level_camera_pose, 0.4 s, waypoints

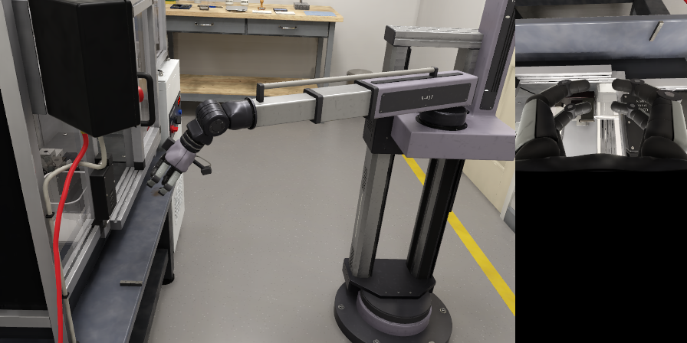R -248 599 1090, -62 79 -1, 2 0 -100, 28, tips 18 -22 131, 18 22 131, -18 22 131, -18 -22 131. Camera 805, 2 45 89, 100 -4 0
R438650522438579499502500400028t500500500i500500500m500500500r500500500

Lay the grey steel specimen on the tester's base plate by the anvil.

R432658483450587499502500400028
